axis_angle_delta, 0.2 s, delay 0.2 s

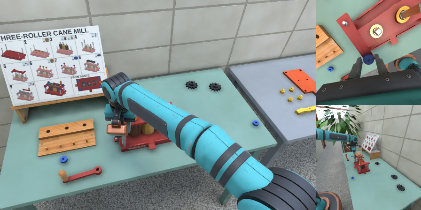R 636 10 138, 0 0 -100, -68 -74 0, 37. Camera 127 289 869, 51 -47 -72, -65 -76 4

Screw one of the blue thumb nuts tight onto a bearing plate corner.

position: 0.0 0.0 0.0; rotation: 0.01 0.00 1.00 22.5; gripper: 0.0
